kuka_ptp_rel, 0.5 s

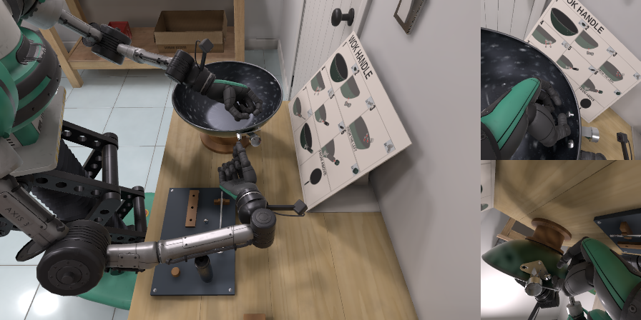R joints 19 29 -7 73 108 -93 97, 463 -164 117, 8 90 43, -16 44 -89, 8, tips 15 30 124, 16 63 125, 6 44 75, -10 40 66, -21 39 59. L joints 37 20 -56 104 8 -52 123, 523 -103 146, 26 -86 -43, -88 -40 27, 8, tips 17 -31 106, 18 -63 108, 6 -43 74, -10 -40 66, -22 -39 59. Torso joints 304. Base. Camera 341 -603 646, 17 60 -78, 96 -29 -1

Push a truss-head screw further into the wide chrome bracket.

L: PTP_REL {A1 -0.10, A2 -1.67, A3 -0.40, A4 -1.37, A5 -1.21, A6 0.06, A7 0.23}
L: GRIP(11.0)
L: SET_thumb({thumb_x -0.1, thumb_y 1.3, thumb_z 0.0})
L: SET_index({index_x -0.8, index_y -2.8, index_z -0.2})
